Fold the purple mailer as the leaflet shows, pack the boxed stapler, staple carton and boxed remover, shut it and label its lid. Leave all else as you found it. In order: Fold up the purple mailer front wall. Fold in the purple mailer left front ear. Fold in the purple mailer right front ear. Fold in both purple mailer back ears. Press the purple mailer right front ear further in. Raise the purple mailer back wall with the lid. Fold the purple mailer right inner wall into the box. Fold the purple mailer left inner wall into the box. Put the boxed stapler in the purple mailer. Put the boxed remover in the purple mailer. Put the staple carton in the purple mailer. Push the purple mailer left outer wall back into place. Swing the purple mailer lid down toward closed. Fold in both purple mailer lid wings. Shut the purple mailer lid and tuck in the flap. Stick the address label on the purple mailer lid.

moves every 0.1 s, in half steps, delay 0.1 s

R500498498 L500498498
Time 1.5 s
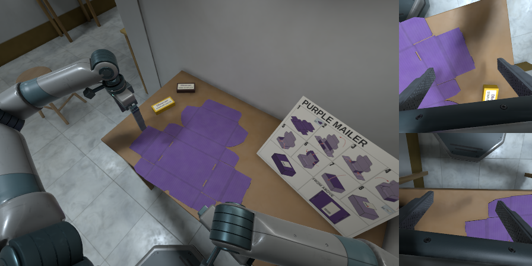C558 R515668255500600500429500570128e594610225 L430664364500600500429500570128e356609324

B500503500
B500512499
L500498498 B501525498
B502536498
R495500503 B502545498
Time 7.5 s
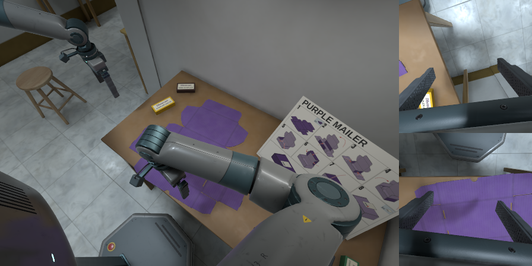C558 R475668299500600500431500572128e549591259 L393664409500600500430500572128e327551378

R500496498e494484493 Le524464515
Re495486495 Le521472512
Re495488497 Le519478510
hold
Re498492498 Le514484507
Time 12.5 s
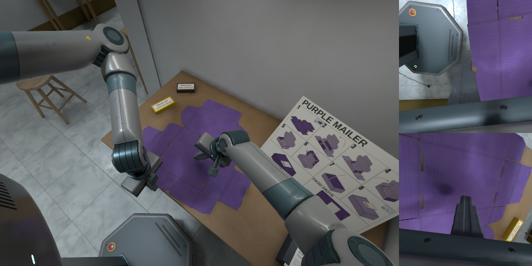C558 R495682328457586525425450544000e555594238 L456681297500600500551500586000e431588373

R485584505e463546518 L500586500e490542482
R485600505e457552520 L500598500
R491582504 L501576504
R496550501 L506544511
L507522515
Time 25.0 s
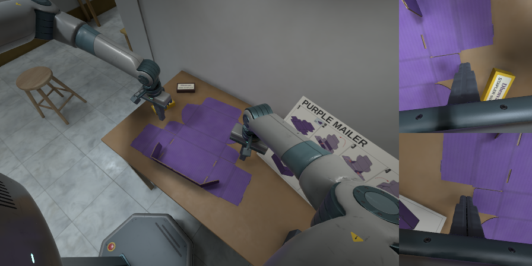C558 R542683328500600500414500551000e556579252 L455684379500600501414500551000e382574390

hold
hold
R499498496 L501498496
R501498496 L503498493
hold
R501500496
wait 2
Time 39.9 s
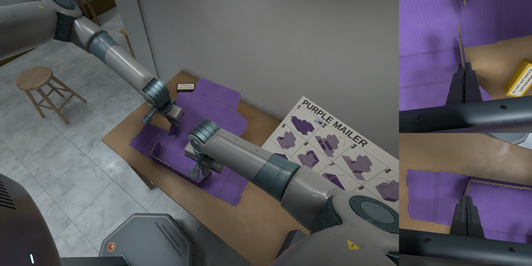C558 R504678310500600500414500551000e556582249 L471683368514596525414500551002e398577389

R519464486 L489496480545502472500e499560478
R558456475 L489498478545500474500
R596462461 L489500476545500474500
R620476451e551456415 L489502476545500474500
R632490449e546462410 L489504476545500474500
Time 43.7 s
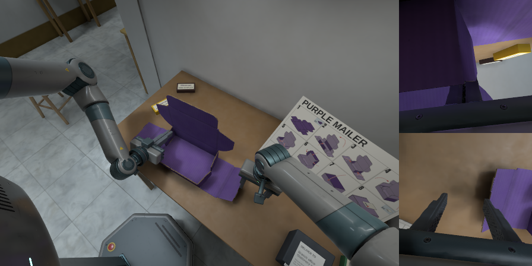C558 R546682295501600499415501552074e568575224 L466683359545543578413500550002e396612369

R554548466
R543584472e489540488
R508584492
R484552510
R471490517502500502500
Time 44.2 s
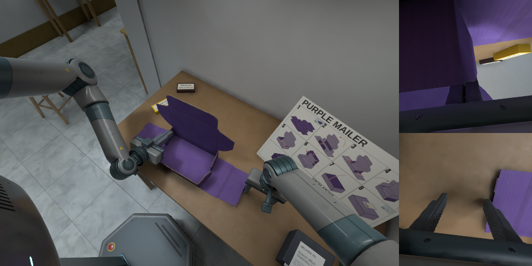C558 R552695291500600500415500552075e566581221 L466683359545543578413500550002e396613369

R469440519503500505500
R460416523509500514500
R453414529516500525500
R449432529521500532500e513480458
R451450529525500538500e509494455
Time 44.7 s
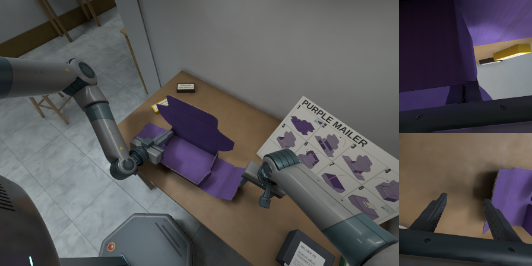C558 R544681296487599508416484552075e569576217 L466683359545544578413500550002e396612369

R453466529527500541500
R455478528528500543500
R455484528528500543500
R453490529528500543500
R451494531528502543500
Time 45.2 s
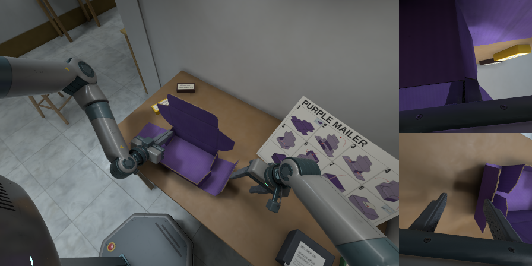C558 R535677301461589524424455546075e568581208 L466683359545545577413500550002e396612369

R446496534528502543500
R441496537526502544500
R437498540525500542500 L497514497
R433498541521500532500e468560511
R429496542515500521500
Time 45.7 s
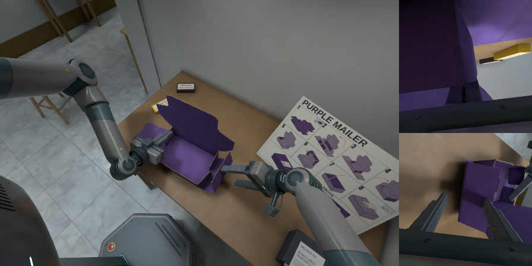C558 R522677309437567539443426535075e562595206 L466683359546542578413500550002e397613369

R426494545509500514500
R424492545506500511500
R424488545
R427486542
R440496536494500491500e503486551
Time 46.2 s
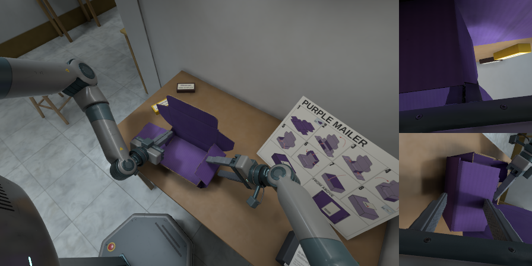C558 R509675317433562541447421532075e559600212 L466683359546542578414500550002e397613369

R455510526488500480500e511466561
R471524517481500469500
R480532511478500466500
R487528507484500473500
hold
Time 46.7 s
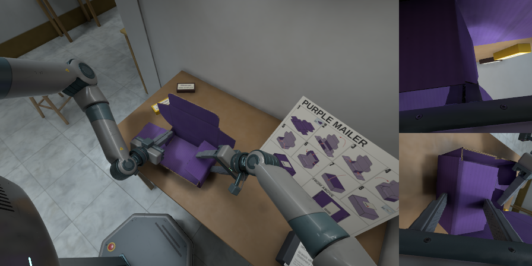C558 R503678321445577534435436540075e561591224 L466683359545543578413500550002e397613369

hold
hold
hold
hold
R499514496498500482492
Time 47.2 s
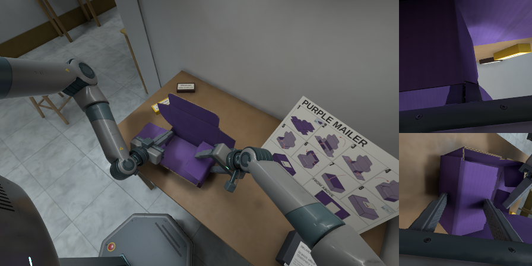C558 R503679321448579533433438541075e561590226 L466683359545543578413500550002e397613369

R501524494497500466500
R499528494495502456492
R501528494496502454500
R501530496496504454492
R503530495496506454500
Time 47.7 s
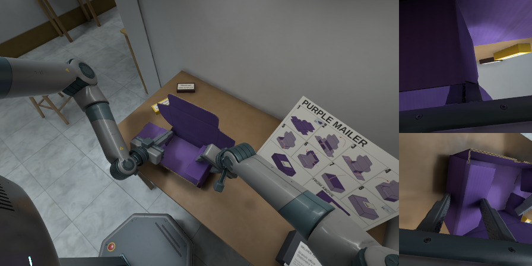C558 R504683320473591531419461544055e561586233 L466683359546543578414500550002e397612369

R505536495494506454492
R507544494492506455500e466528552
R511550494492508455492e462532553
R512556491492508455500
R514558491497508458500
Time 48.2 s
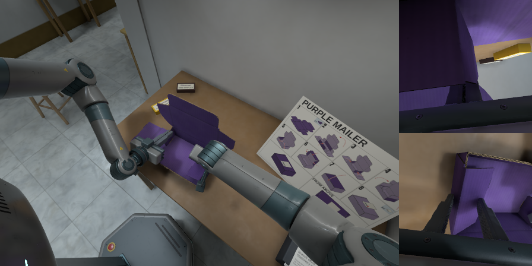C558 R504683320496595532414480548048e558587240 L466683359546543578414500550002e397612369

R518560488499508459492
R519558486502508461500
R521556483505508464500
R523554483505508466500
R524554480505508466492
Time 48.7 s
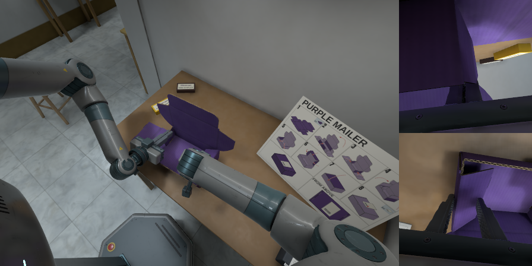C558 R504683320517590541414493551044e554593241 L466683359546543578414501551002e397612369

R524552480500508471500e468540515
R525552482497508476500
R525552482503508477500
R524550480511506475492
R524550480507506478500
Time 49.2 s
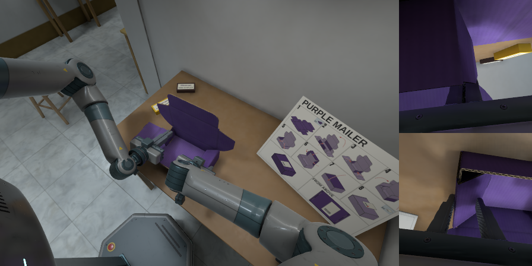C558 R504684319527583549415497552042e551599240 L466683359546543578414501551002e397612369

hold
R523550483
hold
hold
hold
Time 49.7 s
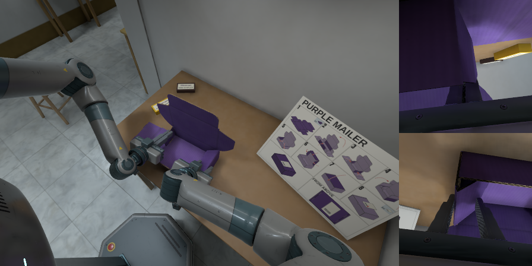C558 R504684319531579553415498553041e550601239 L466683359546543578414501551002e397612369

hold
R523548483489504494492
hold
hold
hold
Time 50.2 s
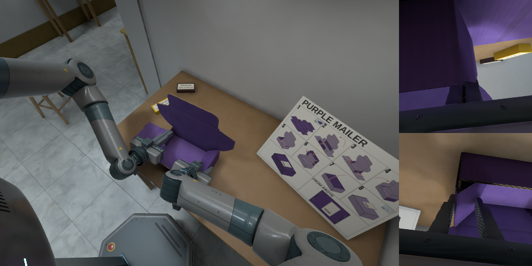C558 R505684319531579553415498553039e550602239 L466683359546543578414501551002e397612369

hold
R521544485487504495492
hold
hold
hold
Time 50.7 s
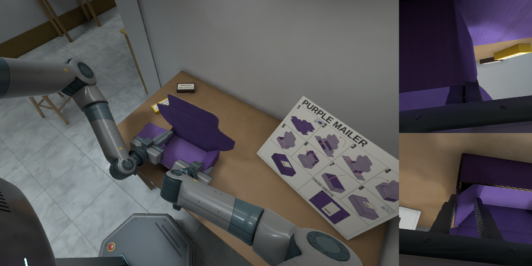C558 R505685319531579552415499553037e550602239 L466683359546543578414501551002e397612369

hold
R519538486490504494492
hold
hold
hold
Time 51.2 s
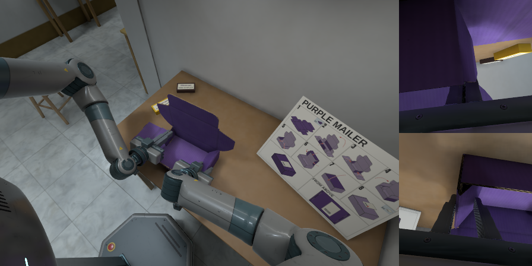C558 R505685319532579552415499553034e549602239 L466683359546543578414501551002e397612369

R517536486491504496492
hold
hold
R516532488
R516532488490504494492
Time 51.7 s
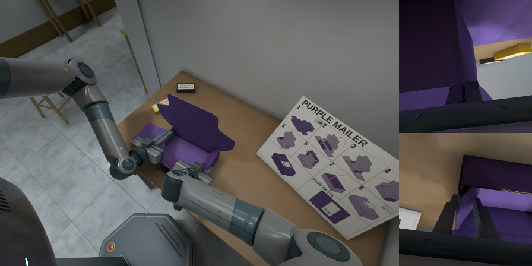C558 R505686319531580552415499553032e550602239 L466683359546543578414501551002e397612369

hold
hold
L499514496498502502500
R514528489493504495492
hold
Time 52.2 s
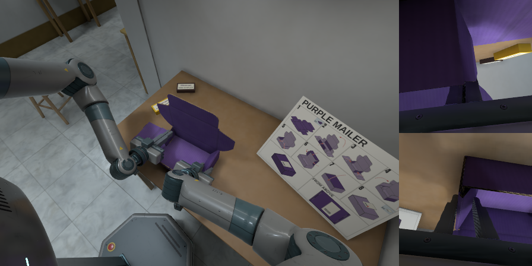C558 R506687318531580551415500553028e550602239 L466683359546543578414500551002e397612369

hold
hold
R510524492493504495492
R510524492
hold
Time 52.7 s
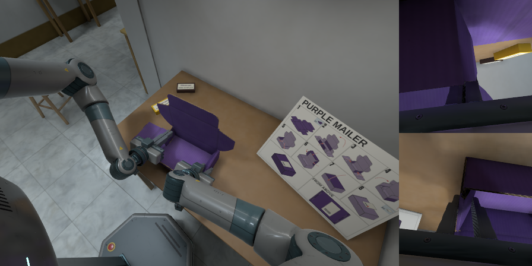C558 R506687318532580551415500553024e550602239 L466683359546543578414500551002e397612369

hold
R508522492495502495492
hold
hold
hold
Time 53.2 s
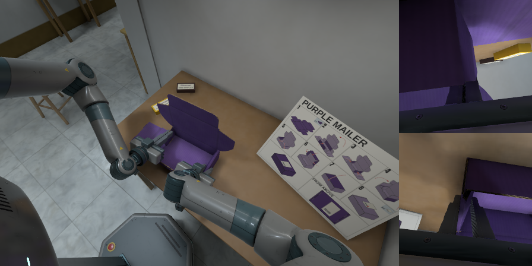C558 R507687318532580551415500553021e550602239 L466683359546543578414500550002e397612369

R507518494495504495492
hold
hold
hold
R503516495495502495492
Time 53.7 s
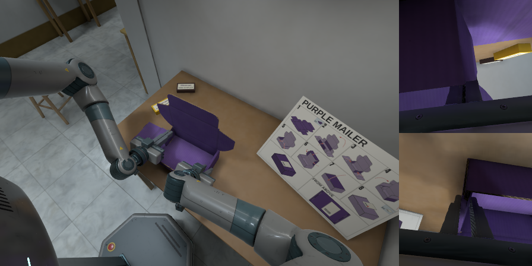C558 R507688318532580550415500553018e550602239 L466683359546543578414500550002e397612369

hold
hold
hold
R502514498495502497494
R500514498
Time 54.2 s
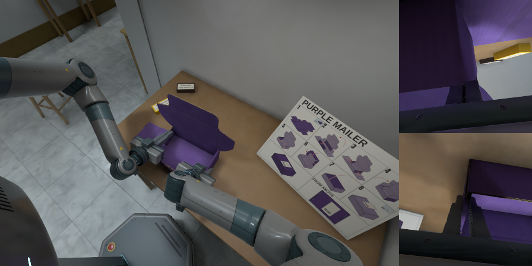C558 R508688317533580550415501553010e550602239 L466683359546543578414500550002e397612369

R498514498497502497496
Re490504512 L499514496498502502526
hold
L498510500
R500512498497502497497
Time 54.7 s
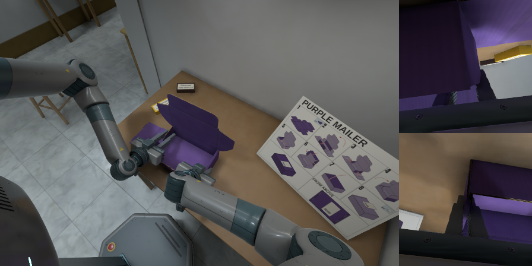C558 R508688317532580550415501553008e550602239 L466684358546544577414500551028e397613368

L492490492e487504499
R500512498497502497497 L476462464e461518490
L467436442496500501500e456520487
L473424430489500505500e472510494
L491426432480502511500e499496504
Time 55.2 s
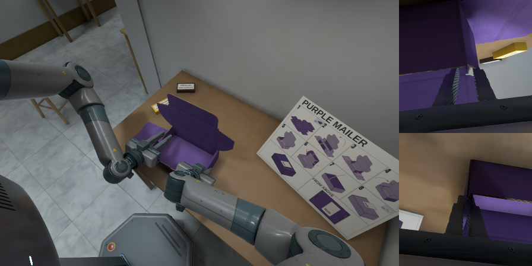C558 R507688317532580550415501553008e550602239 L462677351545546576414500551028e391615367

L515436439471502517500e521486512
L535448445463502520500e538480514
L551458450460502521500e548478512
L559466450460502521500e555478510
L565472451458504521500e559476508
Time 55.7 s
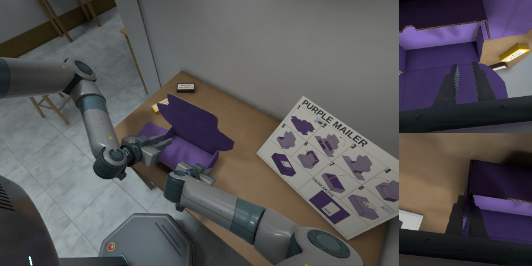C558 R507688318532580550415501553008e549602239 L469666340539569561415502552028e398612369

L568480455458504521500e559476506
L571484458458504521500e560474505
L573490460456502524500
L575492461456502524500
L575498461456502522500
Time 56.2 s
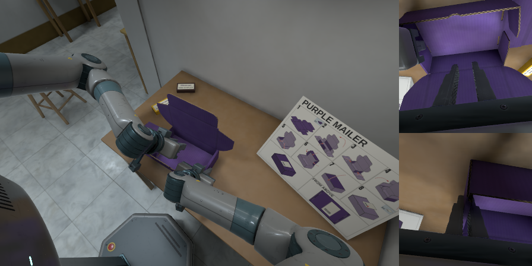C558 R507688318532580550415501553008e549602240 L484663331526589537415503553028e411607370

L576502463456502522500
L574508465456502522500e556482492
L577510467456502522500
L579520468459502519500
L583534470465502516500
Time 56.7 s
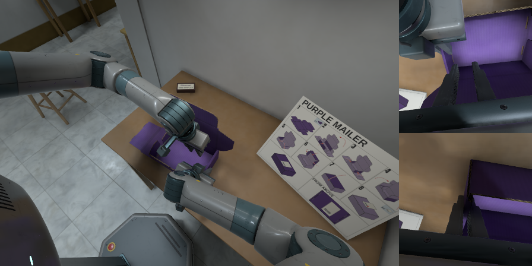C558 R507688318532580550415501553008e549602240 L501666324510599505415505552028e423604368

L576542471474502512500
L551530481485502505500
L527516490
hold
hold
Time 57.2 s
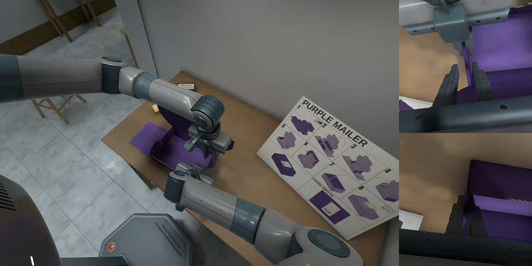C558 R507688318532580550415501553008e549602240 L510671321506600496415507553028e430605362

hold
hold
hold
L498500500
L497502503
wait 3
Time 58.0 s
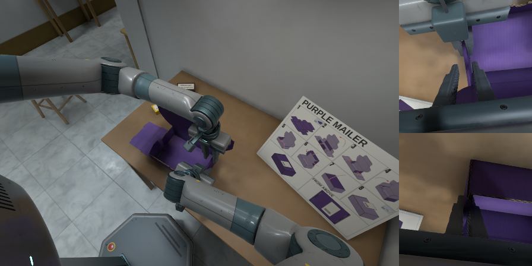C558 R507688318532580550415501553008e549602240 L510671321506600496415507553028e430605362

L498520500500500500472
R502514498 L500540500
R502524498 L500558498
R502536498 L500560500
R502538498 L500544500
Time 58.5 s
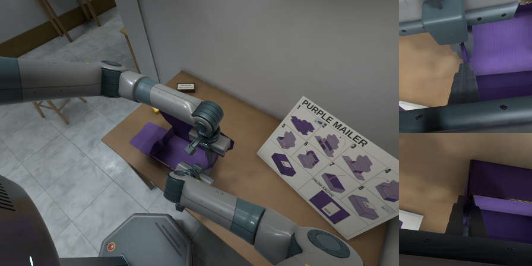C558 R507688318533580550415501553008e549602239 L510677321506600497415507553000e429608361

hold
hold
hold
L500542500
R502536498 L500536500498498500500
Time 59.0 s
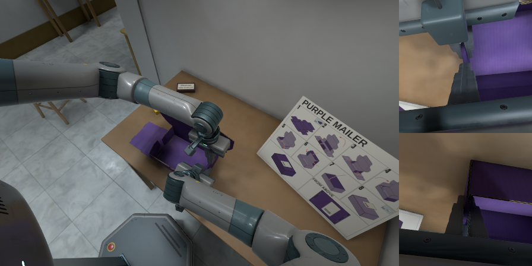C558 R507688318533580550415501553009e549602239 L510677321506600497415507553000e430608360

R502528498 L500514500e498500502
R502522498 L500490502
L500484500
R502520498
L498486500
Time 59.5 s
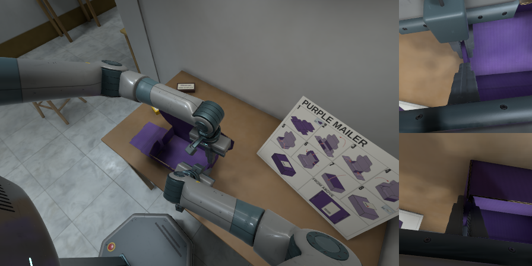C558 R507688318533580550415501553008e549603239 L510676321506600496415507552000e430607361

hold
hold
hold
R502520498495502497506 L500514500
R502522498 L500530500
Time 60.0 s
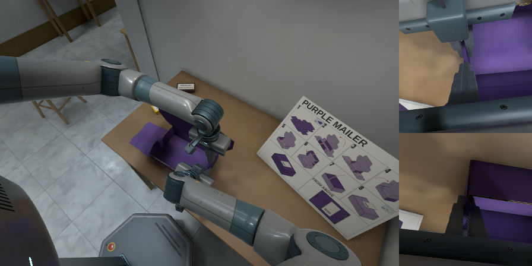C558 R507688318533580550415501553009e549603239 L510675321506600496415507552000e430607362

R502526498 L498544500
R502532498 L498544500
L498546502
R502532498496502499506
hold
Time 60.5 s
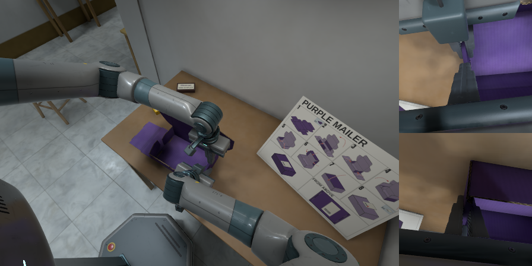C558 R507689318533580551416501554010e549603239 L510677321506600496415507552000e430608361

hold
hold
hold
hold
hold
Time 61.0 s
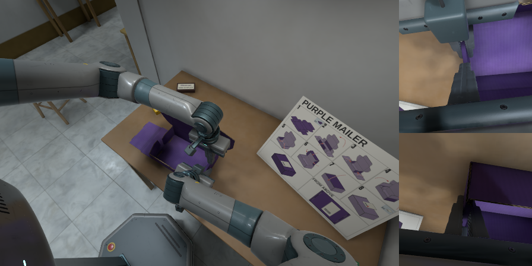C558 R507690318533580550416502554009e549603239 L510677321506600496415507552000e430608361

hold
R502522498 L500538500
R502516498 L500512500
R502510498e496500509 L500486500
L500480500
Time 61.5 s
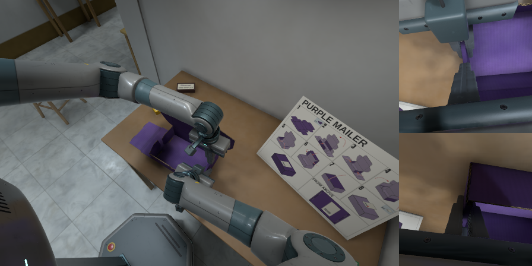C558 R507690318533580550416501554009e549603239 L510677321505600496415506552000e430608361

L500480500
hold
L496492499
hold
hold
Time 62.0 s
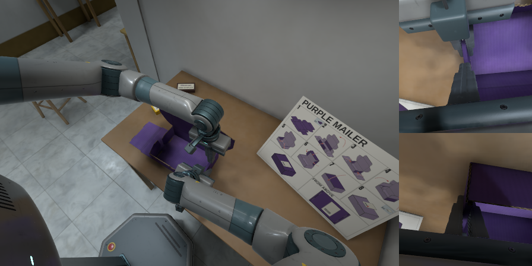C558 R507690318533580550416502554009e549603240 L510675321506600496415507552000e430607361

L472472512
L440446527500500502500
L407438545e427470561
L388450557e406468566
L375468564500500502500
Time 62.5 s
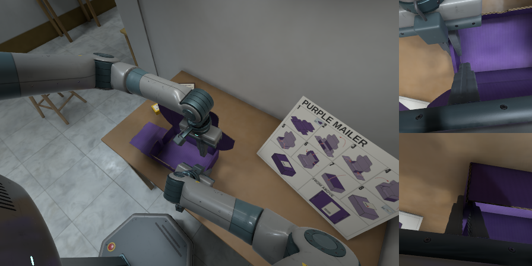C558 R507690318533580550416502554009e549603240 L498666327506600497415507552000e419603370

L370480569501500504500
L368488570
L370492571501500504500
L370498571501500504500
L371502573e364458532
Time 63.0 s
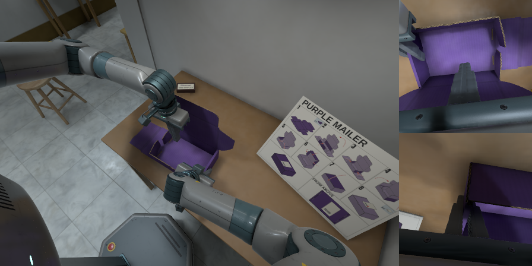C558 R507690318533580550416502554009e549603239 L469664343504600497415505552000e392598380

L371506573503500503500e362454524
L371510573e363448518
L370516571
L370522571501500504500
L373526573
